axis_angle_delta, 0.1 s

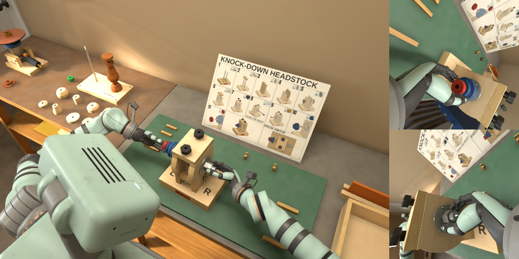R 460 -13 146, -10 99 10, 81 14 -58, 38, tips 12 14 104, 20 63 105, 6 64 105. L 468 166 145, -11 -98 18, -33 20 92, 45, tips 12 -11 105, 20 -67 106, 5 -69 105. Base. Camera -18 -257 908, 58 36 -74, 50 -87 -3

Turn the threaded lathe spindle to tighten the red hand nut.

right position: 0.0 0.0 0.0; rotation: -0.04 -1.00 0.00 7.6; gripper: 3.9; thumb: 0.0 0.0 0.1; index: 0.0 0.0 0.0; middle: 0.0 0.1 0.0
left position: 0.1 0.1 0.0; rotation: 0.07 1.00 -0.02 27.2; gripper: 4.5; thumb: 0.0 0.0 0.0; index: 0.0 0.0 0.0; middle: 0.0 0.1 0.0
base: 0.0 0.0 0.0
